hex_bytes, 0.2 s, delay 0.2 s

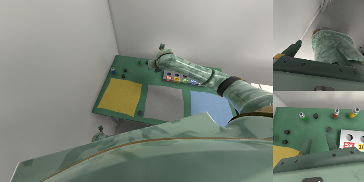R 115 466 443, -8 82 57, 99 0 14, 48. L -204 792 -2, -1 100 0, 97 1 24, 110. Base. Camera 1351, 0 88 48, 100 0 0

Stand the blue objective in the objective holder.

8905DC8708A47FA72B900800800800800800800000800800800
